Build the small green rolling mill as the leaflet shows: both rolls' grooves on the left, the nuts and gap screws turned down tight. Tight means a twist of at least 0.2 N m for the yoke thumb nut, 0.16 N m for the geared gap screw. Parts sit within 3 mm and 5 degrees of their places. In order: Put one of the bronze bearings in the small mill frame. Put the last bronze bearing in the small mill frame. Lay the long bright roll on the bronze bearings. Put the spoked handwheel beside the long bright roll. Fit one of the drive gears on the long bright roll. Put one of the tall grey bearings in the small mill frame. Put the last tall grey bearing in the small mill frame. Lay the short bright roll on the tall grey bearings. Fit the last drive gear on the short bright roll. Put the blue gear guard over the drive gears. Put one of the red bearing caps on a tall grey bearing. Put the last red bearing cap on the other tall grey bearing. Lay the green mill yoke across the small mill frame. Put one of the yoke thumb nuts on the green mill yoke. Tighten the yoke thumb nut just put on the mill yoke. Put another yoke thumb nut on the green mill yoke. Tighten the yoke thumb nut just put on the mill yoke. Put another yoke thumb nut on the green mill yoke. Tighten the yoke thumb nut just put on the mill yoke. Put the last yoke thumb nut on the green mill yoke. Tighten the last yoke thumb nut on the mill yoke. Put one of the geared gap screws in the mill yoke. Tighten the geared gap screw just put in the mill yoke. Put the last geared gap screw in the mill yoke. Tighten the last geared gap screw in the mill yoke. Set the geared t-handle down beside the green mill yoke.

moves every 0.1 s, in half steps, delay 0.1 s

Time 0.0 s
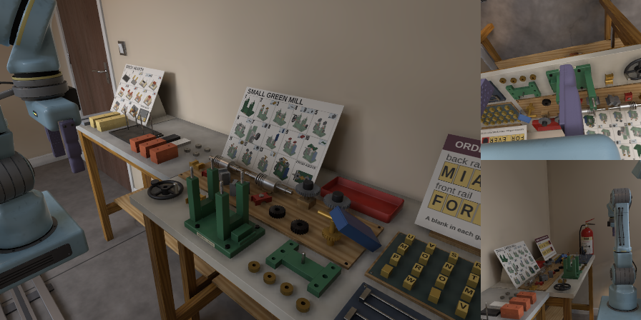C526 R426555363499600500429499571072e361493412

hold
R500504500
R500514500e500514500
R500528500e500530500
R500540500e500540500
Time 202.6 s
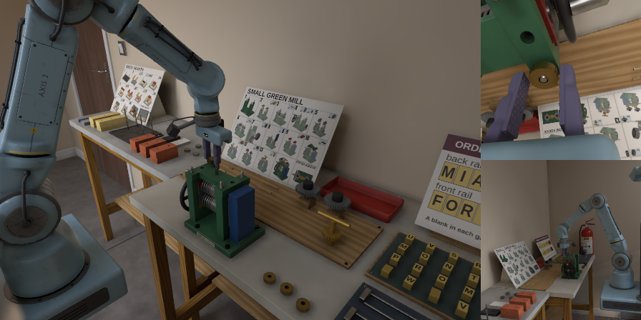C526 R478591437498600500422498563032e423493398

R494500487502400499500
R497502487502402499500
R500500487502402499500
R502500486500402500500
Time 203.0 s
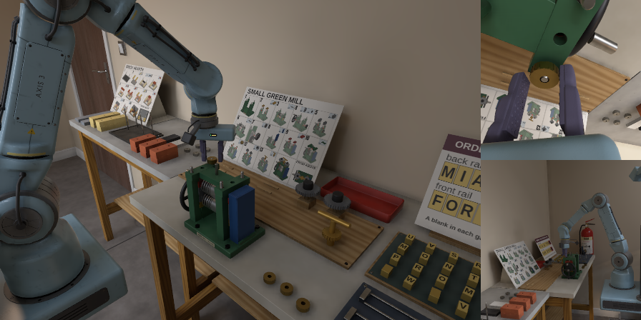C526 R477591434498600500400498492032e423493395

R503500488500400500500
R507500489502400499500
R510500490502400499500
R508500491500402500500
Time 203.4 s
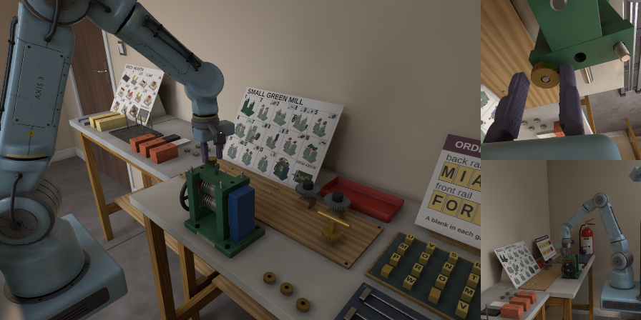C526 R478591431498600500434499425032e425493392

R511500494500400500500
R513500500503400500500e522506482
R512500503503412500486e523506484
R508500504500450500500
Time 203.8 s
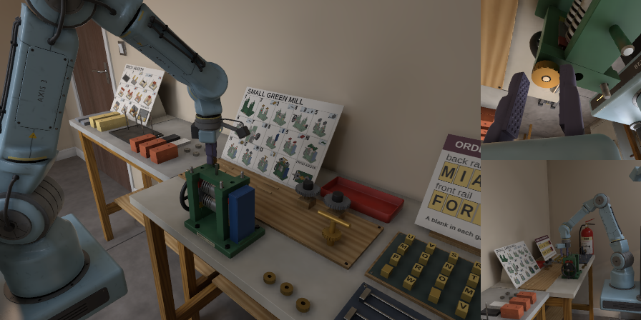C526 R481591431498600500501500400032e429494388

R501502504500484500500
hold
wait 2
R500502503500502500490
hold
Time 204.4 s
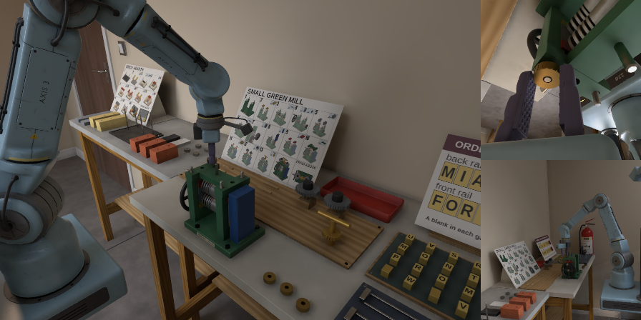C526 R481591431498600500509500400025e429494388

hold
R495502504500544500500
R491502505500590500500
R489502506498604501500
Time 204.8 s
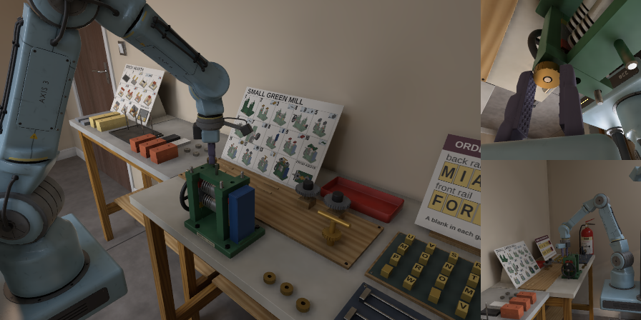C526 R480591431498600500486500401025e428494389

R491502508498604501500
R493500511498604501500
R494500512500604500500
R497500512499602498500
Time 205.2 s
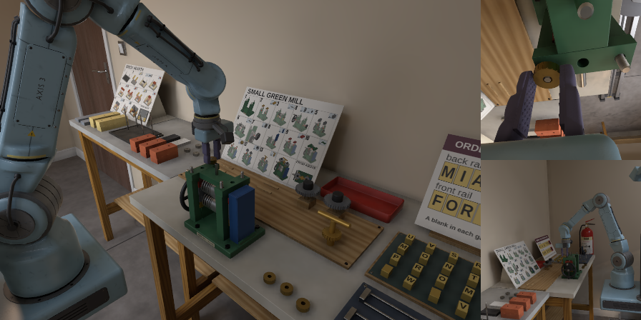C526 R478591432498600500420498439025e425493392

R498500514497602500500
R501500514500602500500
R503500513500604500500
R506500513500604500500
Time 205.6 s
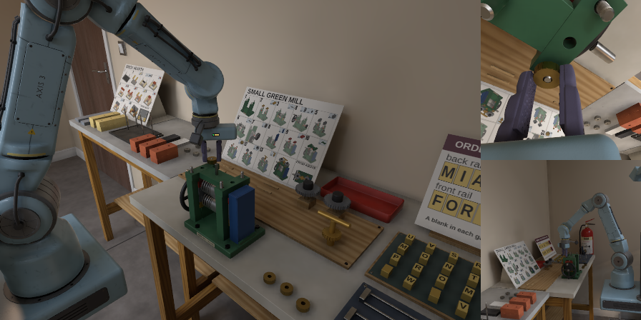C526 R477591434498600500401498512025e424493396

R507500512500606500500
R510500510500608500500
R512500508498606501500
R512500506498606501500
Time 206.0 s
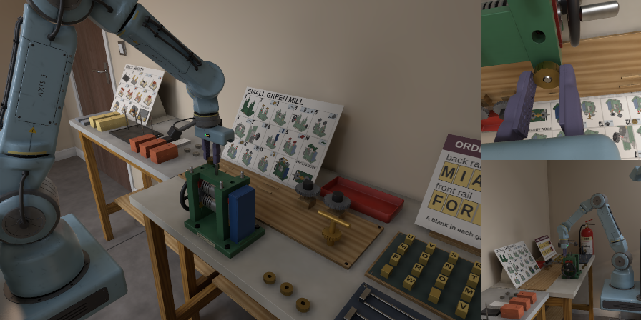C526 R479591437498600500439499579025e423494399

R514502504500608500500
R514502502500608500500
R514502499498610501500
R513502497498612501500
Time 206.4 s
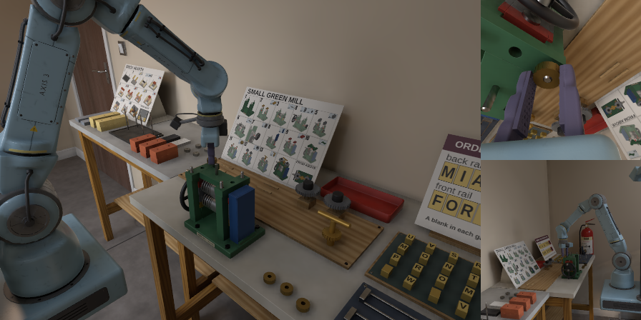C526 R481591437498600501514499599025e423494403

R512502493497612500500
R509502492497610500500
R508502491498612501500
R504502489498610501500
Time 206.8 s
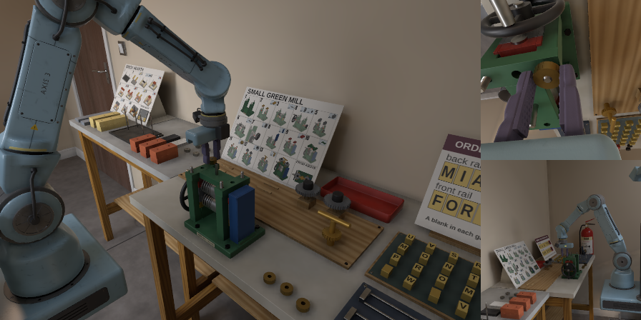C526 R483591436499600500583501556025e421495407

R503502488498612501500
R500502490498610501500
R497502490498610501500
R495502491500608503500
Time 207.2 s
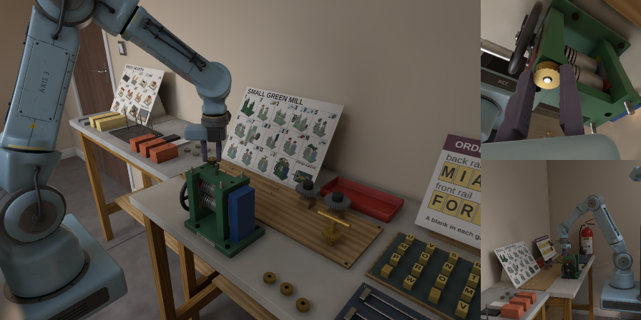C526 R484591434499600500597501475025e419495410

R494502492500608503500
R491502495498608501500
R489502496498606501510
R493502495498574501507
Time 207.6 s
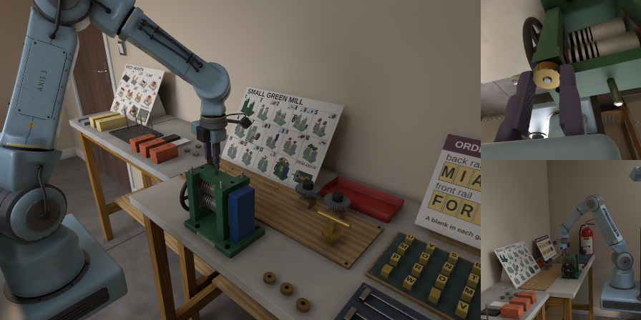C526 R482591432499600500548500412025e416496415

R496500495500532500500
R503498497502474499500
R511498501502422499500
R513500507502396499500
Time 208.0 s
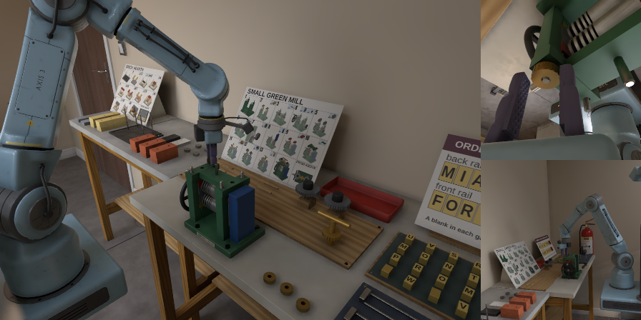C526 R482591431499600500542501409032e416496414

R512500511502390499500
R507500512502390499500
R506500513502390499500
R503500513502392499500
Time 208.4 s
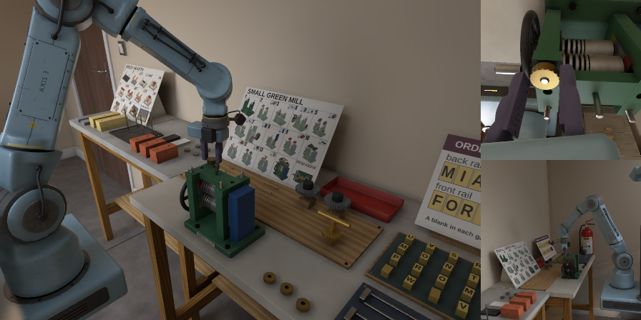C526 R484592433499600500595501470032e420496410

R500500516502390499500
R497500515502392499500
R494498512502392499500
R490498510502392499500
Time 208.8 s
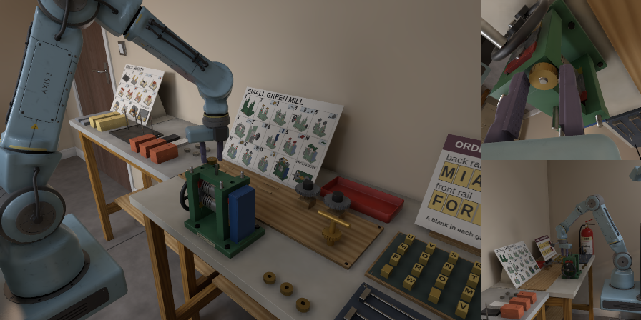C526 R484592436499600501586501551032e422495407

R488500510500392500500
R488502507500392500500
R485500504502392499500
R484498500502390499500
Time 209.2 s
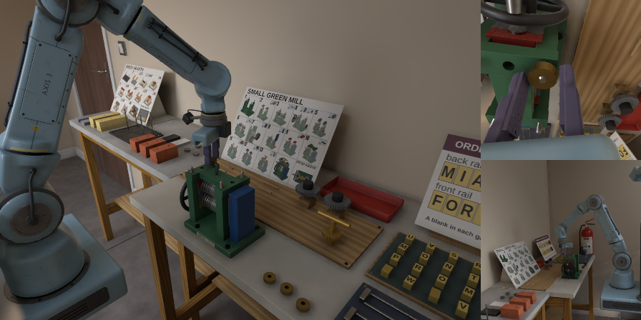C526 R482592438498600500521500598032e423495403

R486498498502390499500
R486502496502392499500
R487500493502396499500
R490500490502396499500
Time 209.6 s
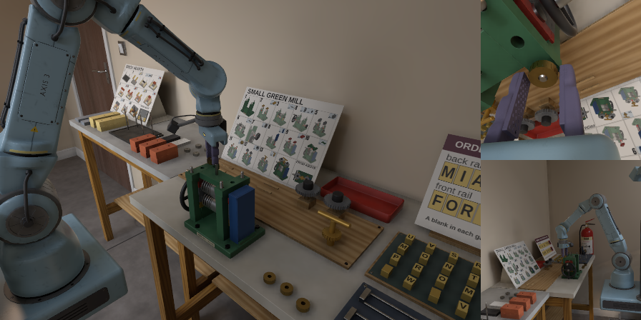C526 R478592438498600500442499581032e423494399

R493500488502396499500
R494500487502398499500
R497500487502400499500
R500500487500400500500
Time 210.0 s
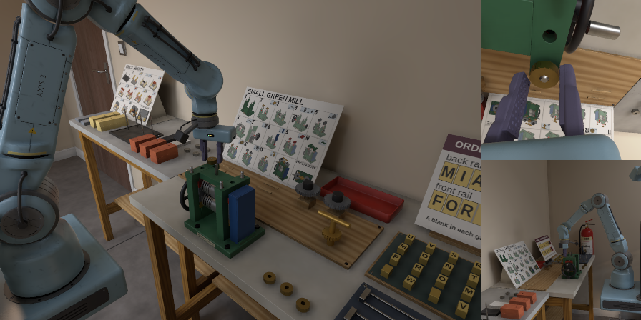C526 R477591435498600500401498516032e423493395

R504500489500402500500
R508500491502412499487
R506500495502446499500
R504500499
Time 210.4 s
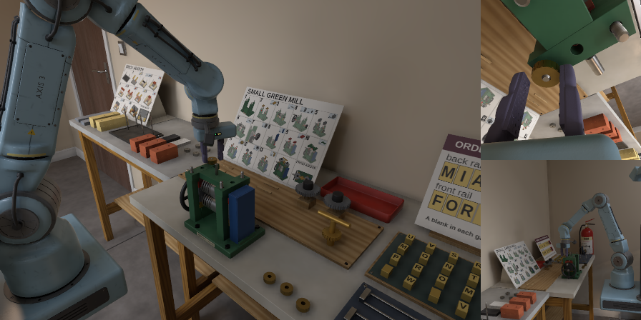C526 R478591433498600500411498454032e424493393

hold
hold
hold
R503500500500502500490
hold
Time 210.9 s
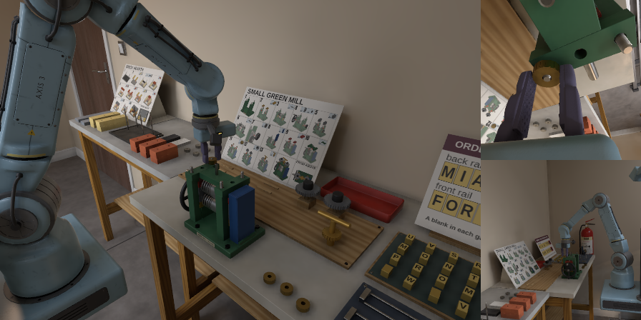C526 R478591433498600500415498447025e425493393

hold
R503500503500524500500
R501500504500552500500
R502500509498576501500
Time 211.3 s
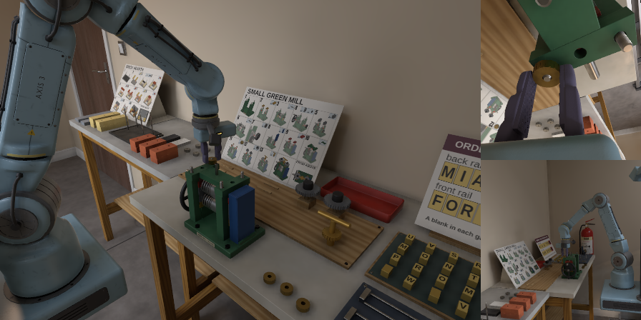C526 R478591433498600500409498458025e424493394

R502500509498594501500
R503500510498604501500
R505500509498606501500
R508500509498606501500
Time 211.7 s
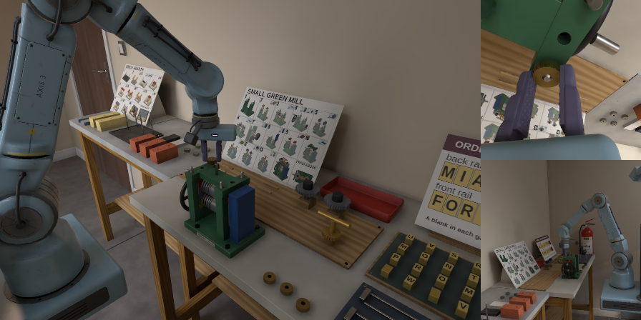C526 R478591435498600500404498526025e423493397

R509500508498606501500
R509500505498606501500
R509500505498606501500
R510500502497608500500
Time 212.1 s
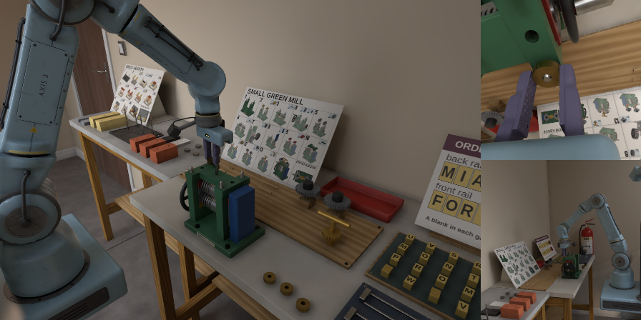C526 R479591437498600501451498587025e423494401

R511500501497606500500
R510500500498608501500
R510502497498608501500
R509502495498604501500
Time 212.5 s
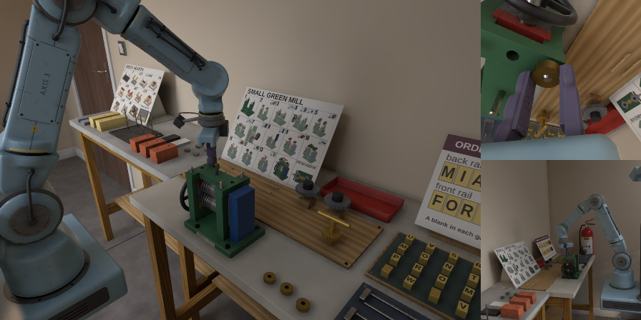C526 R481591437498600500530500596025e422495405

R507500497500578500490
R503500497500550500490
R498500501500488500490
hold
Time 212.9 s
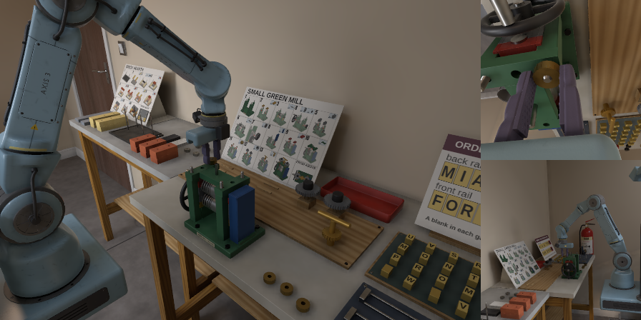C526 R483592437499600500571501571025e422495406

hold
hold
hold
R503500497500524500500
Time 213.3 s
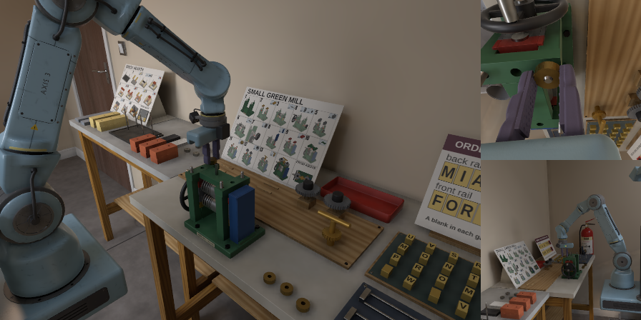C526 R482592437499600500562501579024e422495406

R505500496500548500500
R503500495498558501500
R503500495498558501500
R502500493500556500500
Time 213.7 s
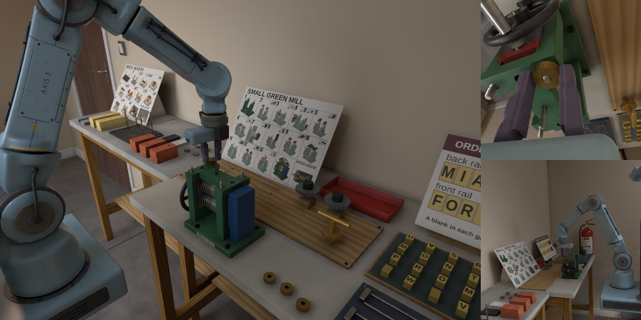C526 R483592436499600500587501549025e421495407

R502500493500556500500
R501500494498556501500
R502500496498552501500
R500500497500532500500
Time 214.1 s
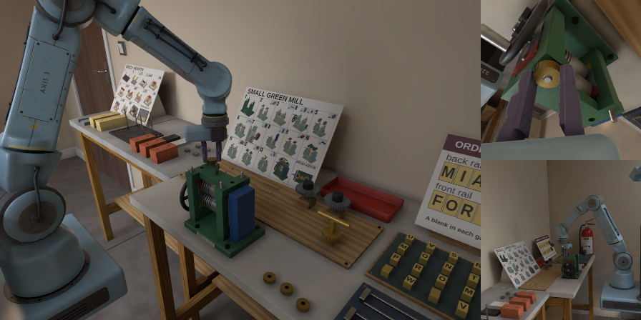C526 R484591435498600499599502510024e420495409

hold
hold
R500500500500502500510
R500500500500502500508
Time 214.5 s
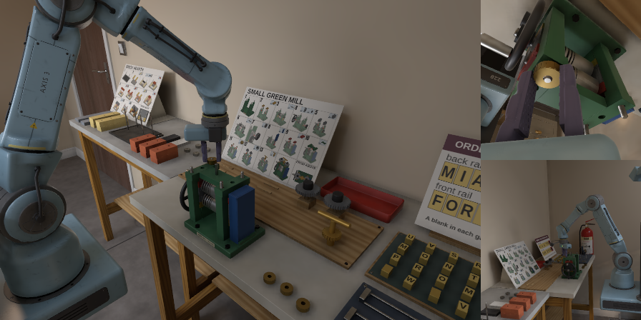C526 R484591434499600500600501505027e420495409

hold
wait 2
R503500500
R506494501
R506468501
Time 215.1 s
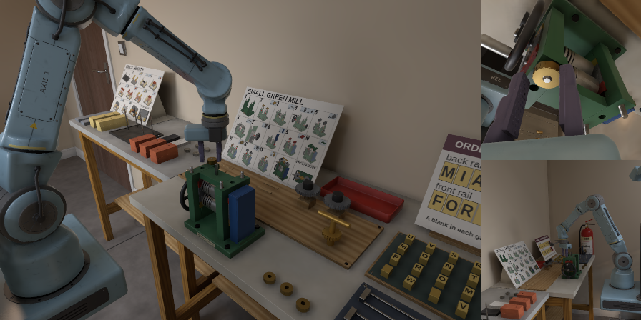C526 R484591434499600500600501504032e420496409

R505448491500496500500
R519462454500474500500
R538486416500450500500
R547500398500442500500
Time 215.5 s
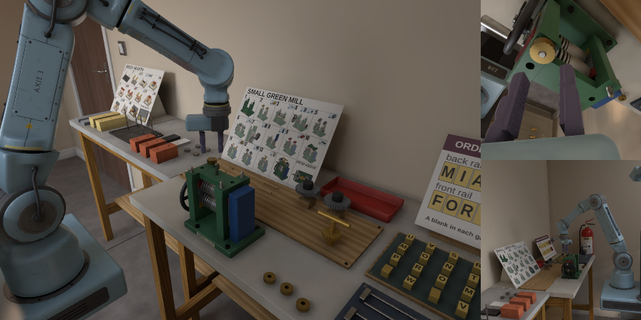C526 R487584428499600500598501518032e420494403

R545500400500442500506
R545500403500440500500
R545500400500438500500
R545500400502440499500
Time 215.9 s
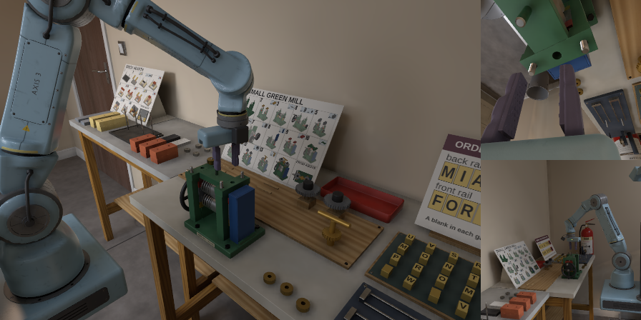C526 R498583405498600500580502560038e427494396

R545502400500440497500
R543510407499438498500
R537524419499442498500
R531554437499458498500
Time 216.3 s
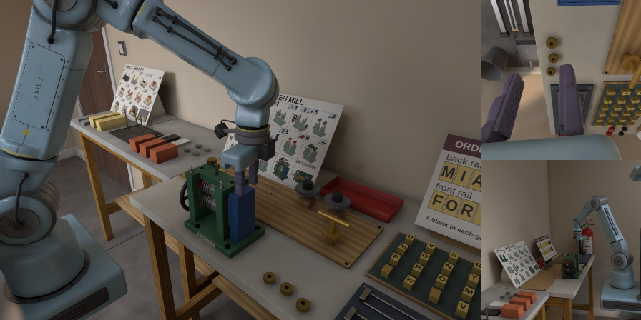C526 R507585384498600500545501589038e436497389

R522584454500476500500
R514606479500488500500
R506616495499494498500
R503618503
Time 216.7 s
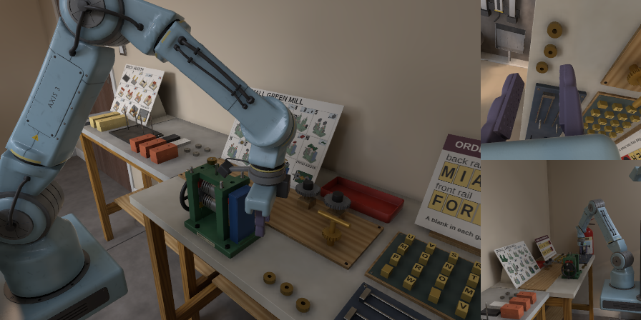C526 R511605375498600500528501596038e449505387

R501612504499498498500
R500568500
R498520501
hold
